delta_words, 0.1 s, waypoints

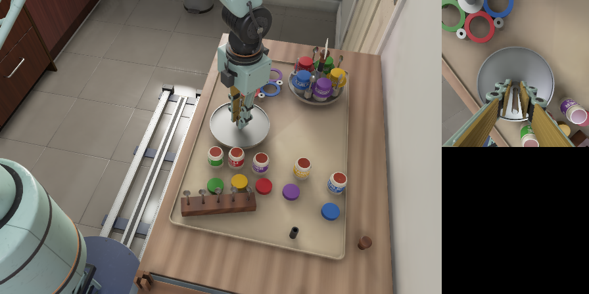R 55 800 678, 0 100 0, 60 0 -80, 20. Camera 1684, 0 81 58, 100 0 0

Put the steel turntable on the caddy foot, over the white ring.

R up 1 tipaway 0 open 10
